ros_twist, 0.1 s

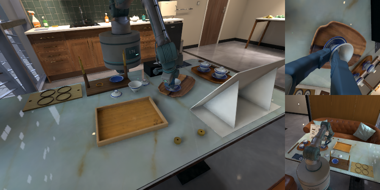R 628 -120 799, -12 47 -87, -23 84 49, 5. Base. Camera 988 -703 1187, -60 57 -56, 71 71 -3

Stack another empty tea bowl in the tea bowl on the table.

twist: {linear: {x: 0.000, y: -0.002, z: 0.052}, angular: {x: 0.00, y: 0.00, z: 0.00}}
gripper: {position: 0.000}
cmd_vel: {linear: {x: 0.000, y: 0.000}, angular: {z: 0.00}}
